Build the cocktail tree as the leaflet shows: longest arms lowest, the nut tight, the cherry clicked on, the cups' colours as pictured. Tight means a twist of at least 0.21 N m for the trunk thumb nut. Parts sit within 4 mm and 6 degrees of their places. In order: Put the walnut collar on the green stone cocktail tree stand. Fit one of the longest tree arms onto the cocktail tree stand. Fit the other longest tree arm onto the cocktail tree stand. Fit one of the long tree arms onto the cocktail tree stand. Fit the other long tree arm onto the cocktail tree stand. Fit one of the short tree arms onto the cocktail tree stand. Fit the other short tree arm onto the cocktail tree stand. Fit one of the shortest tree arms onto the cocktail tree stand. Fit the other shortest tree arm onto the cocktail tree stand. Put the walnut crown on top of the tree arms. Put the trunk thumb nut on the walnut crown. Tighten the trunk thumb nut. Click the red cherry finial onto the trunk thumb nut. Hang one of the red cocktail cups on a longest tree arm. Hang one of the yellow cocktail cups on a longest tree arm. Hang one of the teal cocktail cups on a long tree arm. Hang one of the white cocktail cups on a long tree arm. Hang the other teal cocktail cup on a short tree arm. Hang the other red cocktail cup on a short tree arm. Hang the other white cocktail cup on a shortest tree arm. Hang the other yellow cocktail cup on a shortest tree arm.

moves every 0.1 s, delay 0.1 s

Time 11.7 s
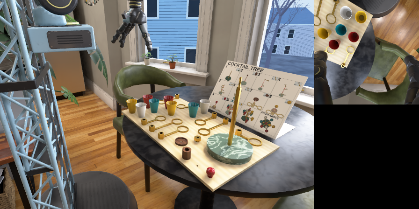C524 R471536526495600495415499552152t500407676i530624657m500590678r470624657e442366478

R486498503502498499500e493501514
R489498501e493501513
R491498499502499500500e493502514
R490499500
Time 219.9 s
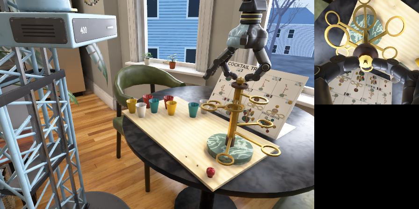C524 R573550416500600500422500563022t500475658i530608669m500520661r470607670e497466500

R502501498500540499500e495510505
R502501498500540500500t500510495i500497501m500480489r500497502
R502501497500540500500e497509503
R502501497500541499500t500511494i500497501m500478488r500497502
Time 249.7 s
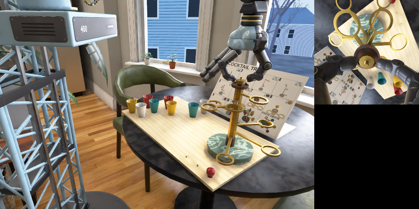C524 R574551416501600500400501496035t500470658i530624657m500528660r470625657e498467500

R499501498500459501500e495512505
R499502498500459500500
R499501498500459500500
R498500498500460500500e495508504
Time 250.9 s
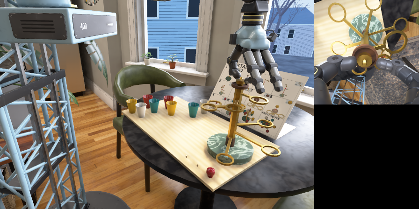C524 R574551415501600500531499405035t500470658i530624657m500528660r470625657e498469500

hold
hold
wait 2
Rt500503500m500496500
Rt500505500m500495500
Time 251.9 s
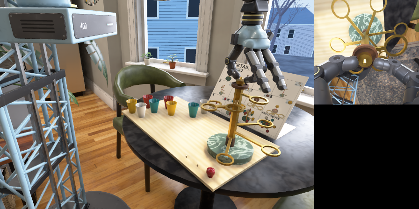C524 R574551415501600500537499407026t500473658i530624657m500522660r470625657e498469500

Rm500495500
Rm500495500
Rm500495500
Rt500503499m500498499
Rt500508497i500497503m500491495r500497502
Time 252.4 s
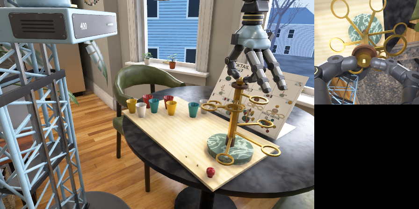C524 R574551415501600499537499407023t500471658i530624657m500517661r470625657e498469500

Rt500513494i500494505m500483489r500494505
Rt500517492i500493506m500476485r500493506
Ri500492506r500492506
Rt500518492i500492506m500474484r500492506
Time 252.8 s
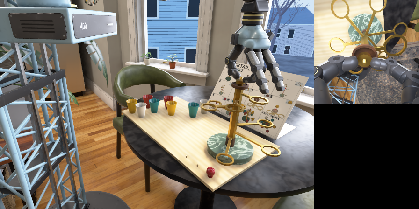C524 R574551415501600500537499407021t500473658i530618662m500517661r470618663e498469500

Ri500492506r500492506
Ri500492505r500492505
Ri500492505r500492505
Ri500492505r500492505
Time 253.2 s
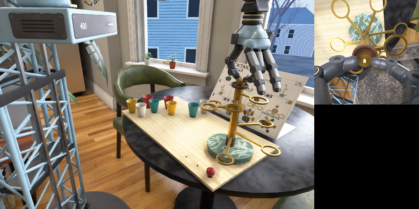C524 R574551415501600500537500407021t500473659i530609668m500518661r470609669e498469500

Ri500492505r500492505
R499501498500509500500i500492504r500492504
R499501498500526500500i500492504r500495502e495510505
R499501498500538500500i500494503r500497501
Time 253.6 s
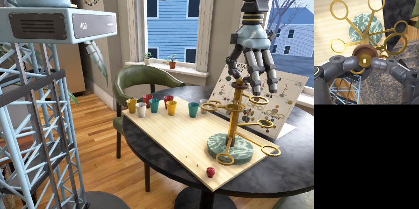C524 R574551415500600500520500402021t500473659i530599674m500518661r470598675e498469500

R499502498500541500500i500496502r500496501e495509505
R499502498500542500500
R500501498500542500500
R500501498500542500500e494508506
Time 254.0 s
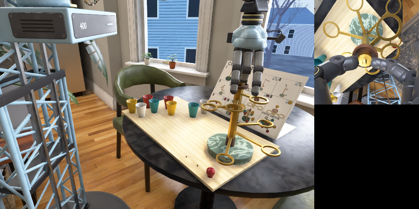C524 R573551415500600500467500406021t500474659i530595676m500518661r470594676e498469500

R500502499500542500500
R501502499500542500500
R501502498500542500500e494508506
R501502498500542500500
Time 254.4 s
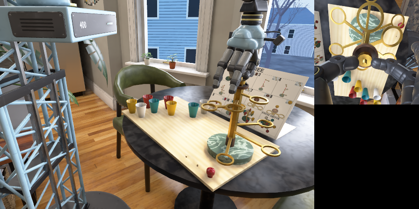C524 R573551416500600500414500450021t500474659i530595676m500518661r470594676e498468500

R501502498500541500500e495509505
R502502498500540499500
R502502498500540499500e495508504
R501502498500541500500
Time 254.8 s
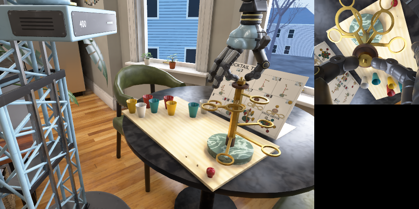C524 R573551416501600500400501500021t500474659i530595676m500518661r470594676e498468500

R501502497500541500500
R502502497500540500500e495508505
R502502497500540500500
R502502497500540500500e495509505
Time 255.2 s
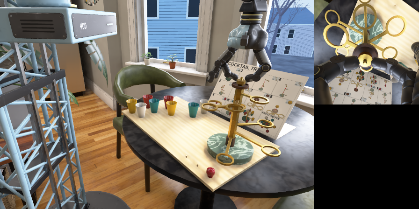C524 R573551416500600500422500563021t500474659i530595676m500519661r470594676e498467500

R501502496500541499500
R501502496500541499500e495509504
R501502496500540500500e496510504
R501502496500540500500e496510504
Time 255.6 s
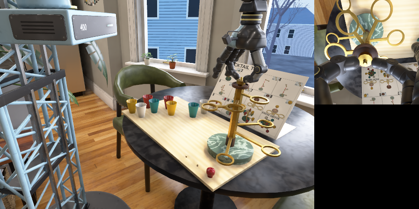C524 R573551416501600500465500594021t500475659i530595676m500519661r470594676e498466500

R501503496500541500500e496507504
R500503496500541500500e496510504
R501503495500541500500e496508504
R501503495500542500500e496508504
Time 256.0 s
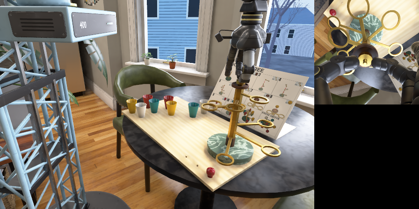C524 R574551417500600500532500595021t500475659i530595676m500519661r470594676e498466500

R500504495500542500500e496509503
R501504494500542500500e497509503
R500504494500542500500e497510503
R500505494500542500500e497510503
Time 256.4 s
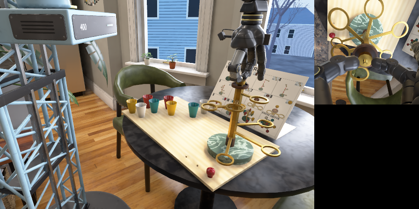C524 R574551417500600500576500565021t500474659i530595676m500519661r470594676e498466500

R499505494500542500500e497511503
R500505494500542500500
R499506494500542500500
R499506494500542500500e497510503
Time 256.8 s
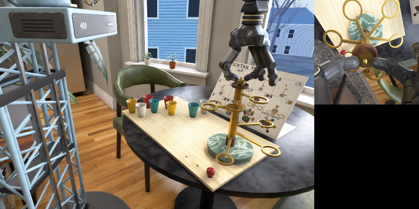C524 R574551416501600500600499500021t500474659i530595676m500519661r470594676e498465500

R499506495500542500500e496512504
R498506495500542500500e495511505
R498506495500531500500e495510505
R498506496500515500500
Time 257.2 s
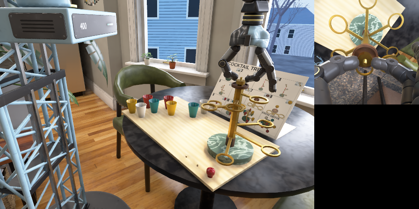C524 R574551416500600500586500449021t500474659i530595676m500518661r470594676e499466500

hold
hold
R498504496t500512494m500481489
R498502496t500504499m500494498
Rt500499500m500500501
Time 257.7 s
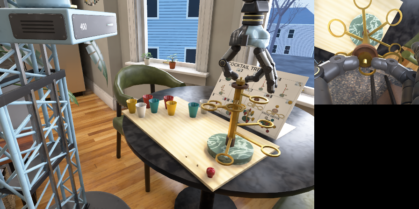C524 R574551416500600500582500443021t500474659i530595676m500518661r470594676e499465500

R498502496500497500500m500501500
R499501497500482500500t500498500
R499500498500467500500m500502500e493510507
R499500499500460500500t500496500i500504498m500505500r500504498
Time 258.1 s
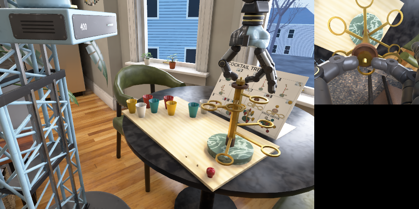C524 R574551415500600500588500453023t500473659i530595676m500519661r470594676e499465500

R499501499500459500500t500494499i500513493m500509499r500513494e494510506
R499500498500459500500t500496499i500517491r500520489
R499500498500459500500t500499499i500516490e494509505
R499501498500459500500t500502500i500516489r500515490
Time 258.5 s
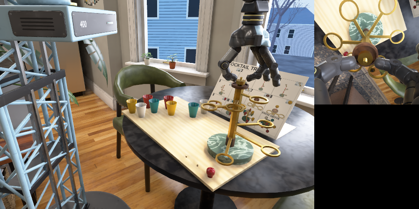C524 R574551416500600500598500519035t500468658i530608669m500527660r470609669e498466500

R499500499500459500500i500513490r500511492e495509505
R499499499500459500500i500510492r500509493
R498502498500459500500r500505495e495509504
R498502498500459500500r500503497
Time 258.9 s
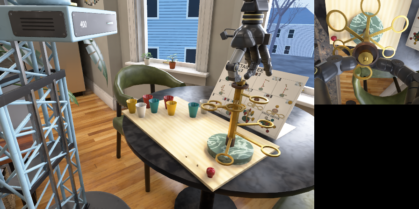C524 R574551416501600499574500567035t500470658i530622659m500528660r470621660e498465500

R499499498500459501500e495510505
R499498499500459501500
R498502498500460500500e495509504
R498503498501460500500
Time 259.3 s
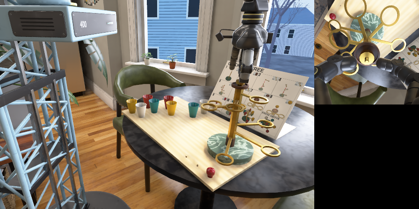C524 R574551416500600499514501599035t500470658i530624657m500528660r470624657e498466500

R498500498500459500500e495510505
R499498498500459500500
R498501498500459500500e494510505
R499502498500463500500
